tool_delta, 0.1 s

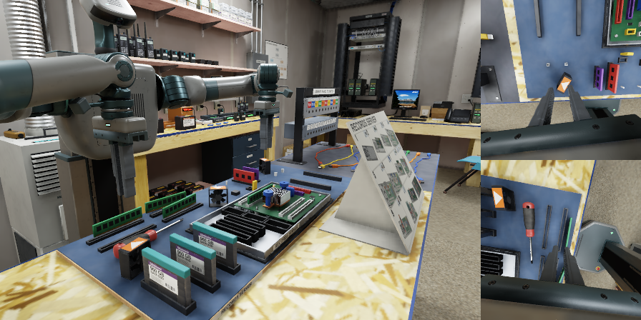R -259 224 609, 1 100 0, -83 1 56, 13. L 98 208 1055, 0 100 0, -50 0 -87, 32. Camera 325, 0 24 97, 100 0 0

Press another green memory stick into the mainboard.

R522516518499500500500 L500500500500500500500
